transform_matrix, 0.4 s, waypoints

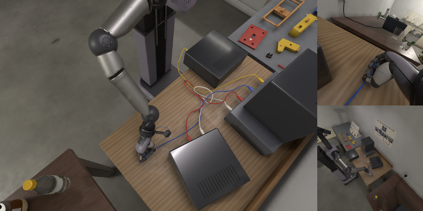R 421 -558 780, 47 -3 -88, -4 -100 1, 2, tips 15 28 90, 16 50 91, 5 37 62, -8 34 55. Base. Camera 529 -597 1560, -29 27 -92, 71 70 -2
matrix: 0.881 -0.043 0.470 0.421 -0.035 -0.999 -0.025 -0.558 0.471 0.006 -0.882 0.780; gripper: 0.002; thumb: 0.015 0.028 0.090; index: 0.016 0.050 0.091; middle: 0.005 0.037 0.062; ring: -0.008 0.034 0.055
base: 0.000 0.000 0.000

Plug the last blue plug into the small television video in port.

matrix: 0.882 -0.045 0.469 0.399 -0.040 -0.999 -0.020 -0.558 0.469 -0.001 -0.883 0.805; gripper: 0.014; thumb: 0.014 0.022 0.091; index: 0.013 0.061 0.091
